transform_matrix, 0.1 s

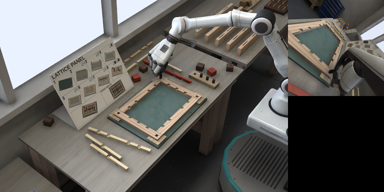R 681 305 46, 21 4 -98, -1 100 3, 0, tips 24 49 154, 26 78 157, 9 64 89, -14 60 80, -31 59 73. Base. Camera -255 1600 1318, 47 -58 -67, -78 -62 0
matrix: -0.977 -0.011 0.214 0.681 -0.003 0.999 0.036 0.305 -0.215 0.035 -0.976 0.046; gripper: 0.000; thumb: 0.024 0.049 0.154; index: 0.026 0.078 0.157; middle: 0.009 0.064 0.089; ring: -0.014 0.060 0.080; little: -0.031 0.059 0.073
base: 0.000 0.000 0.000

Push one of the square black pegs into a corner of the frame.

matrix: -0.977 -0.011 0.214 0.681 -0.003 0.999 0.037 0.306 -0.215 0.035 -0.976 0.041; thumb: 0.025 0.054 0.153; index: 0.027 0.072 0.154; ring: -0.014 0.061 0.080; little: -0.030 0.059 0.073
